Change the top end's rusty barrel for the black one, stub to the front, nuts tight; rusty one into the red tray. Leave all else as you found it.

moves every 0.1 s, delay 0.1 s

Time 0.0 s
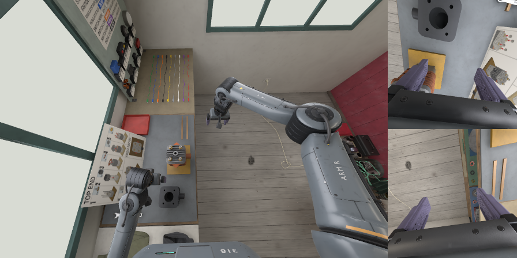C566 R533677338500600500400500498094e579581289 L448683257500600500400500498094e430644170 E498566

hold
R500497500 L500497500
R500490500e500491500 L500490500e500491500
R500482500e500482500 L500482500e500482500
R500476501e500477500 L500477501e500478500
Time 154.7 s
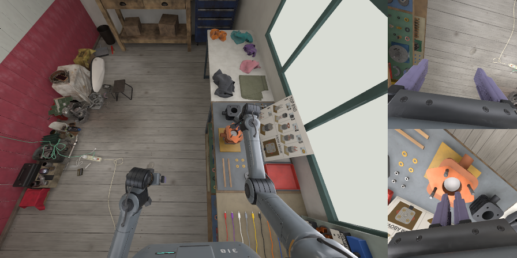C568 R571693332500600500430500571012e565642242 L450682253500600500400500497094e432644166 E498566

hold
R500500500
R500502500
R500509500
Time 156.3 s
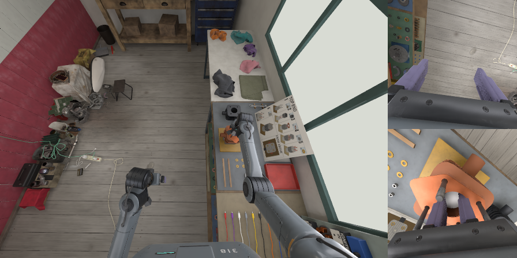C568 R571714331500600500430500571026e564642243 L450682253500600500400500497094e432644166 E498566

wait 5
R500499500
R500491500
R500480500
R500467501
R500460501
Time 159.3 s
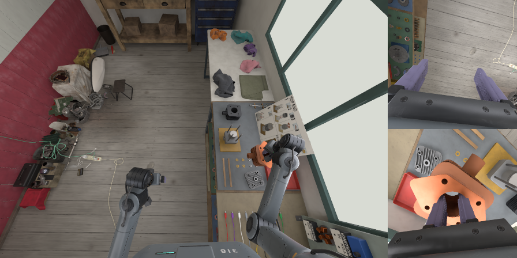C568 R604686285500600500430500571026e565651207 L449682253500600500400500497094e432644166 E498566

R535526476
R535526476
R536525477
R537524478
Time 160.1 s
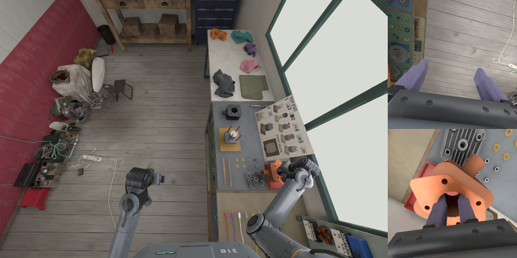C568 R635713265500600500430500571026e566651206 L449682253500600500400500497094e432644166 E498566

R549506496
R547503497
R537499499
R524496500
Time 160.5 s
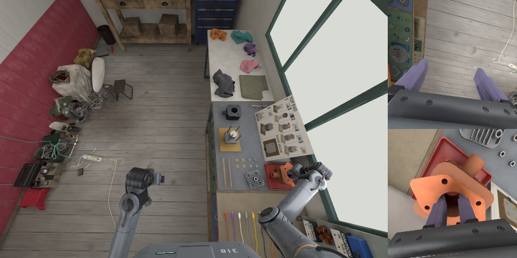C568 R654719262500600500430500571026e579650213 L450682253500600500400500497094e432644166 E498566

R512495502
hold
hold
hold
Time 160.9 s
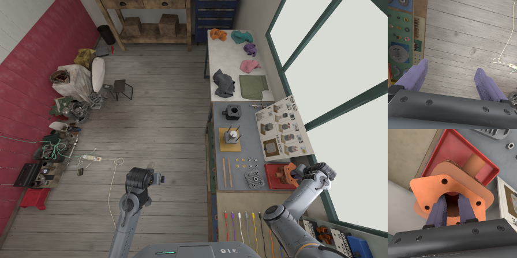C568 R658720262500600500430500571026e583648215 L449682253500600500400500497094e432644166 E498566

R503493501
hold
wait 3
R503501501
R503509501
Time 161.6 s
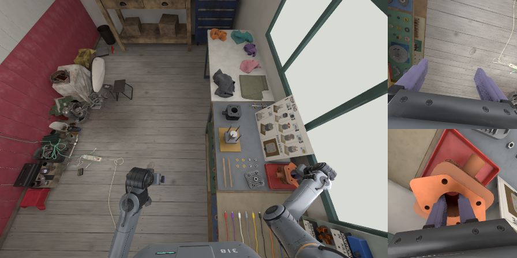C568 R658720262500600500430500572026e583648215 L449682253500600500400500497094e432644166 E498566

R503514501
R503515501
R503511501
R502506501
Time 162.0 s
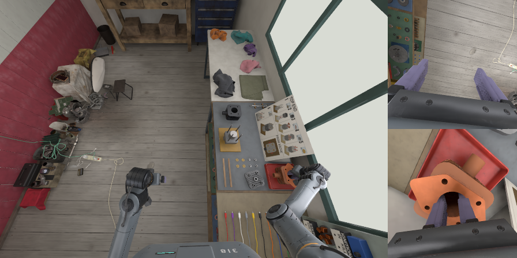C568 R659729262500600500430500572026e586647216 L449682253500600500400500497094e432644166 E498566

R502502501
R502501501
hold
R500500500
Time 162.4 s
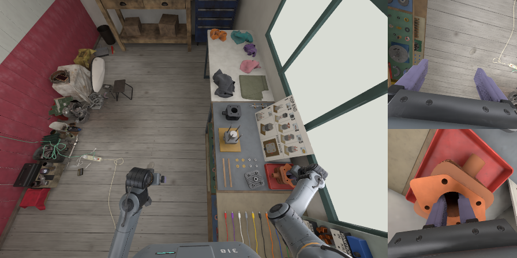C568 R659732262500600500430500572026e587647216 L450683253500600500400500497094e432644166 E498566

hold
hold
R500500500500500501487
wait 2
R499501499
hold
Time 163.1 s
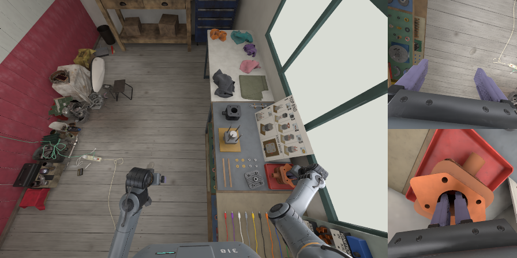C568 R660731263500600500430500572013e588647216 L450683253500600500400500497094e432644166 E498566

R498501499500500500500
hold
hold
hold
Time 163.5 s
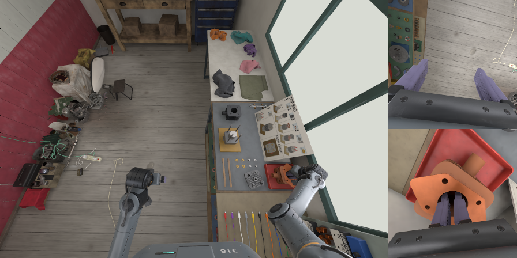C568 R660731262500600500430500572013e587647216 L450683253500600500400500497094e432644166 E498566

hold
hold
R499501499
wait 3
R500490500
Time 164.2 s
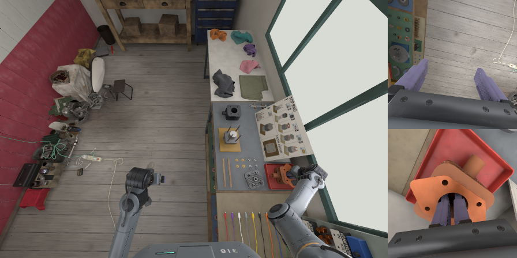C568 R659732262500600500430500572013e587647216 L450683253500600500400500497094e432644166 E498566

R500479500
R500470500
R500465500
R500463501500501500500
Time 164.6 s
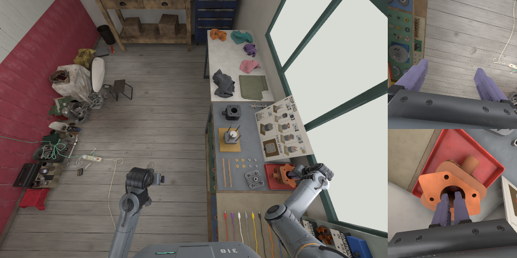C568 R659722262500600500430500572013e585648215 L450683253500600500400500497094e432644166 E498566

R501462503500504500500
R503460513500517501500
R505458523500530501500
R506458528500536500500
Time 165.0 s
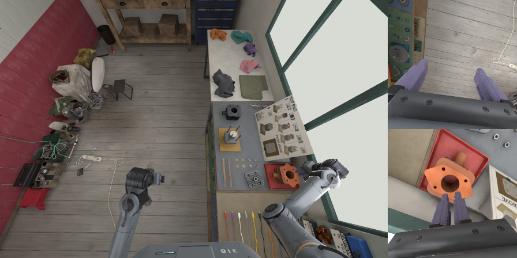C568 R660704266500600500444500583013e583648216 L450683253500600500400500497094e432644166 E498566

R506463526500535500500
R504473520500526501500
R502484512500516501500
R501493505499508500500
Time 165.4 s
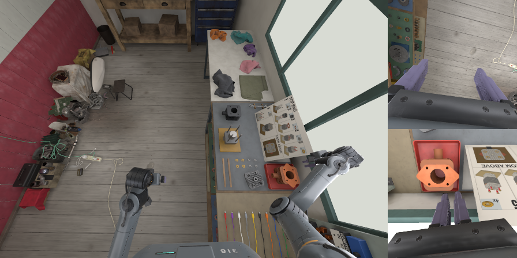C568 R662690276500600501486499599013e589645222 L450683253500600500400500497094e432644166 E498566

hold
hold
hold
hold
B502502499
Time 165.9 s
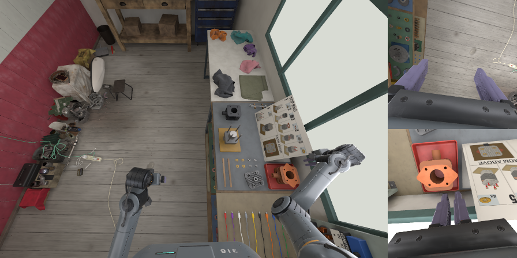C568 R662689276500600500490500600013e591644222 L450683253500600500400500497094e432644166 E498566

B504505496
R499500501 B507508493
B510511491
B513514489
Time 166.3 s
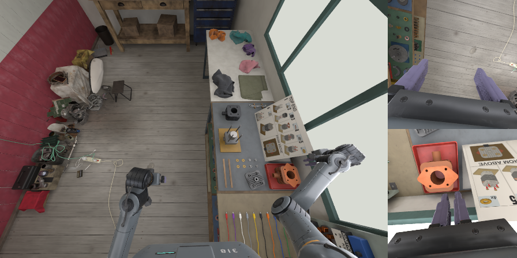C568 R662689276500600500490500600013e591644222 L449683254500600500400500498094e432644166 E498566

B516517486
B519520483
B522523481
B524526479
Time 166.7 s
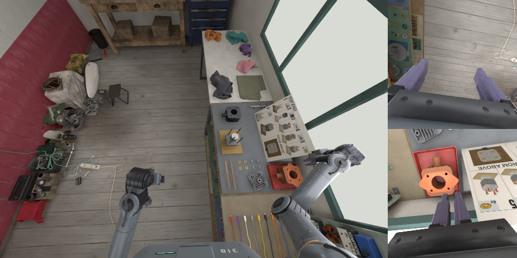C567 R661690280500600500490500599013e590645226 L448683257500600500400500497094e432644168 E498566

B527529476
B529532474
B532534472
B534536470
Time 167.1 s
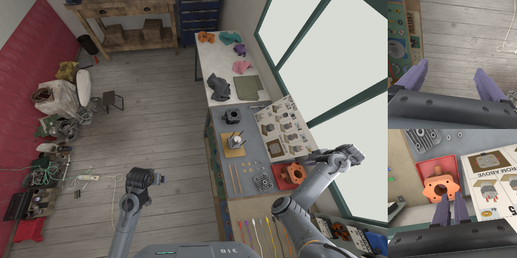C566 R659690282500600500491500600013e589645228 L447683260500600500400500498094e430644171 E498566

B537538468
B539540466
B540543464
B542545463
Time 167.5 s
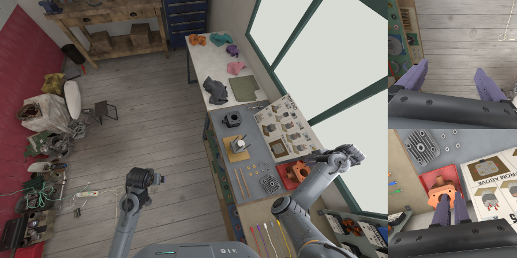C566 R660690278500600500491500600013e590646224 L447684258500600500400500499094e430645168 E498566

B544546462
B546547460
B548549459
B549550458
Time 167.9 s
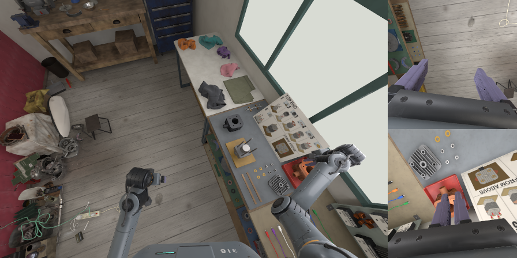C567 R660691279500600500492500600013e590646225 L447684259500600500400500499094e431646169 E498566

B549551457
B550552456
B551553456
B552553455
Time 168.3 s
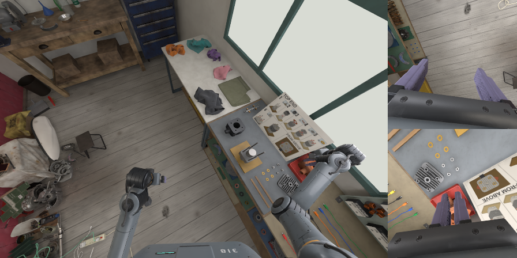C566 R658685280500600500492500600013e588640226 L445678261500600500400500499094e429640170 E498566

B552553455
B552553455
B552553455
B552554455
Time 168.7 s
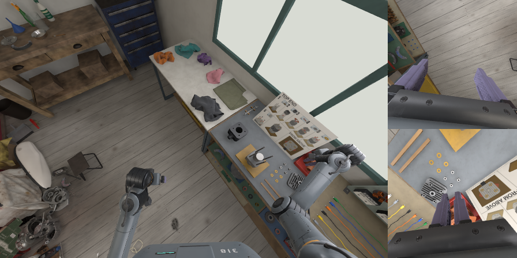C566 R661688279500600500492500600013e591643226 L448682261500600500400500500094e431643170 E498566

B551553456
B550552456
B550551457
B549551457
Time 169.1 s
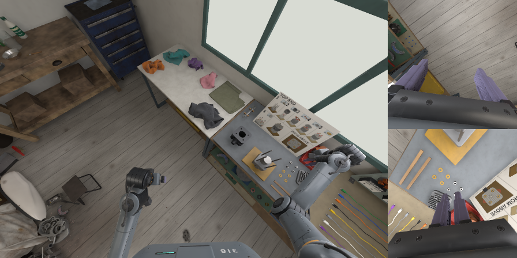C566 R663692281500600500492500600013e593647226 L450685261500600500400500499094e434647170 E498566

B548550458
B547548460
B545547461
B543545462
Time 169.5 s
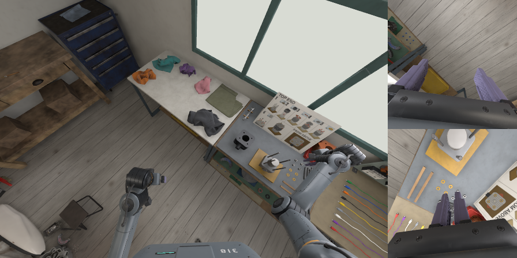C567 R660690272500600500493500600013e590645219 L447683255500600500400500500094e430645165 E498566

B542543463
B540542465
B538540467
B535538469
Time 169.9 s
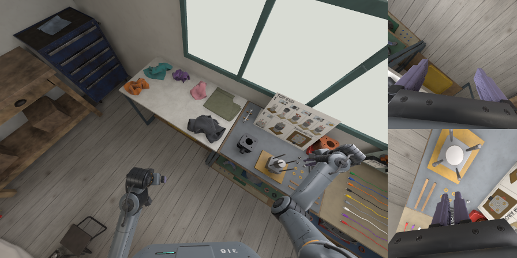C566 R662690280500600500492500600013e591646226 L449684260500600500400500499094e432645170 E498566

B533535471
B531533473
B529530475
B526527477
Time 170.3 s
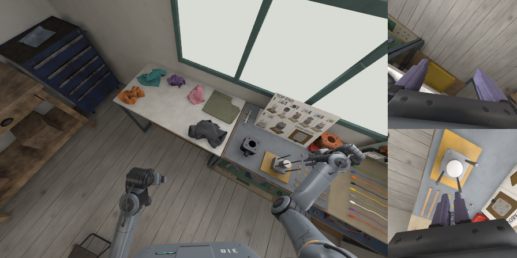C566 R661688284500600500491500600013e591644229 L448682262500600500400500498094e432643173 E498566

B523525479
B520522482
B517519485
B514516487
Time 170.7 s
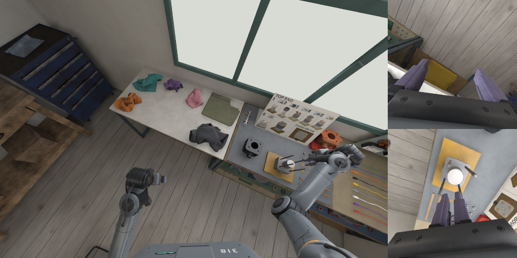C566 R659686283500600500490500599013e589641228 L447679259500600500400500497094e430641171 E498566

B512513489
B509510492
B506506495
B503503498
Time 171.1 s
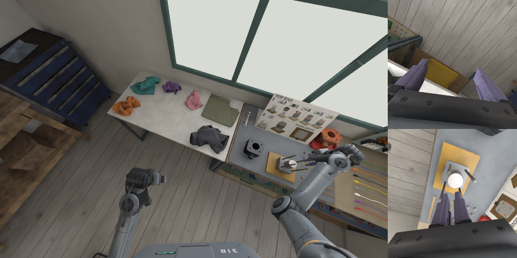C566 R664692282500600500489500599013e593647227 L451685256500600500400500496094e435646168 E498566

hold
hold
hold
hold
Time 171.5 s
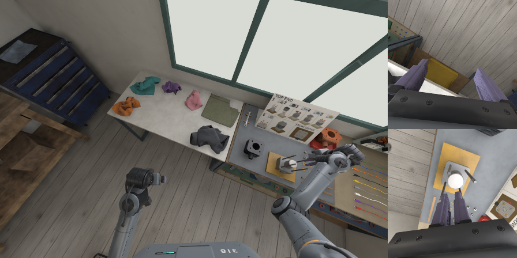C566 R664692282500600500489500599013e594647227 L452685256500600500400500496094e435646168 E498566

R498500501
R490500505
R479501510
R465502518
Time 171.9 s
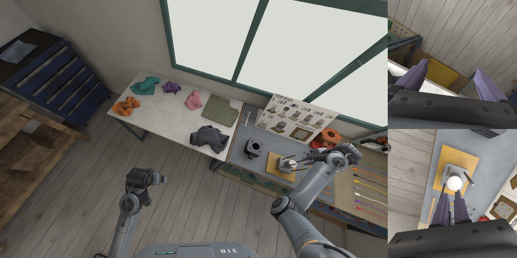C566 R661691283500600500489500599013e593647226 L452685256500600500400500496094e435646168 E498566

R453503525
R448508529
R449514530
R454522531
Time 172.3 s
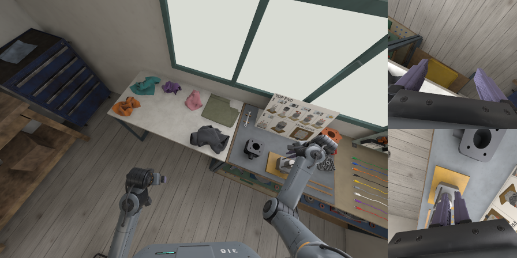C566 R641694294500600500489500599013e585650225 L452685256500600500400500496094e435646168 E498566

R459530532500501500500
R463536533
R467538533
R471538529
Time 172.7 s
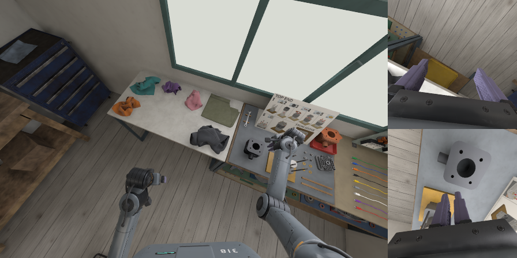C566 R623708308500600499490501599013e579650229 L452685256500600500400500496094e435646168 E498566

R476535523
R486528514
R495519506
R499509501
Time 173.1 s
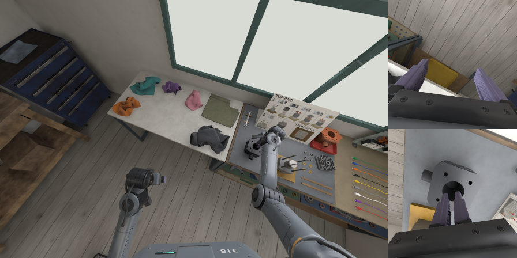C566 R614722316500600499490501599013e575648238 L452685256500600500400500496094e435646168 E498566

hold
hold
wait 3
R501500500
hold
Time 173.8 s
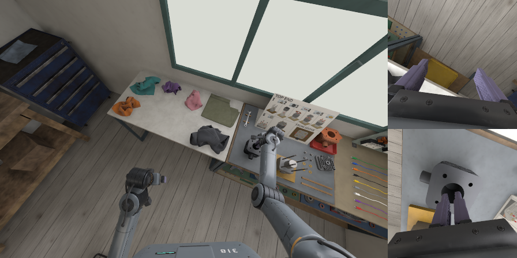C566 R614723316500600500490500599013e575647239 L452685256500600500400500496094e435646168 E498566

R501500500
hold
hold
R501508500500501500500
R501516500500502500500
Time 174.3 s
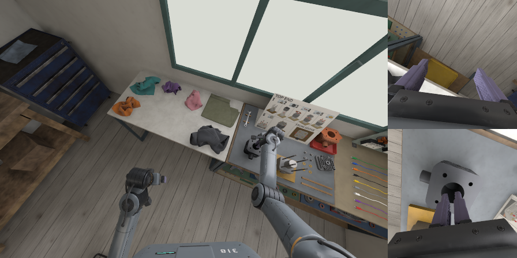C566 R615724317500600500490500599013e575647239 L452685256500600500400500496094e435646168 E498566

R500519500
R500518501
R501516500
R501513500501500500522
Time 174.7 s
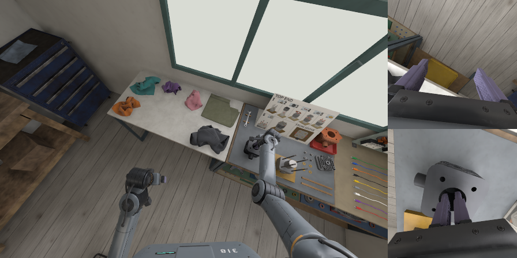C566 R615732317500600499491501600013e575646242 L452685256500600500400500496094e435646168 E498566

R500508500501499500500
R499503500500498500500
hold
R501500500
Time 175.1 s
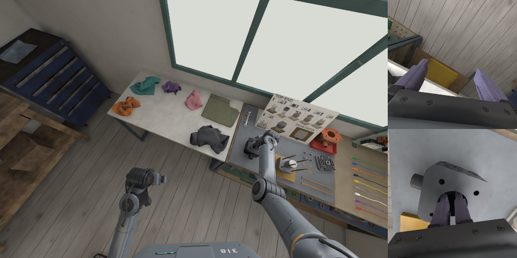C566 R615735317500600500490500599023e576645243 L452685256500600500400500496094e435646168 E498566

hold
hold
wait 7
R501491500
R501480499
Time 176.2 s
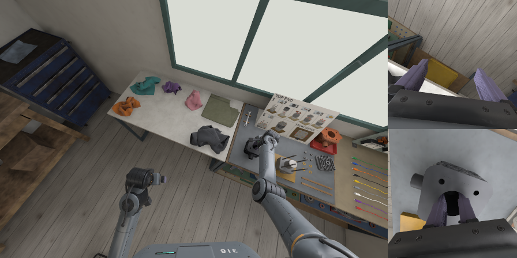C566 R615735317500600500490500599026e576645243 L452685256500600500400500496094e435646168 E498566

R505464501
R510453502
R514449499501499500500
R515448495
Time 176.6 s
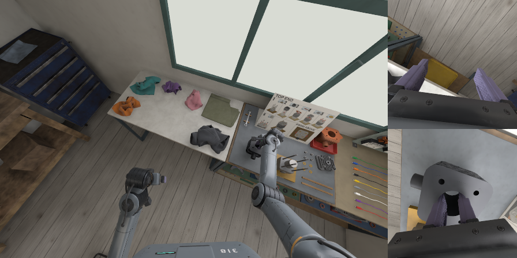C566 R616724315500600499490501599026e575647238 L452685256500600500400500496094e435646168 E498566

R517446494
R519444493
R520443493501499499500
R521443491
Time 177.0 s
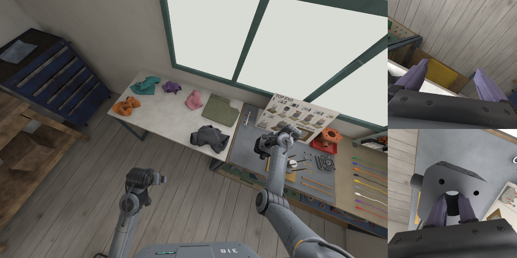C566 R622704311499600499489501599026e580649233 L452685256500600500400500496094e435646168 E498566

R523444490
R527448487
R534459481501499500500
R540470476
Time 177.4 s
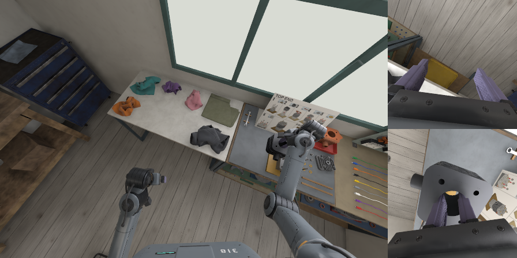C566 R631683305500600499488501599026e587648230 L452685256500600500400500496094e435646168 E498566

R545482473
R546489473
R545493473
R542493475
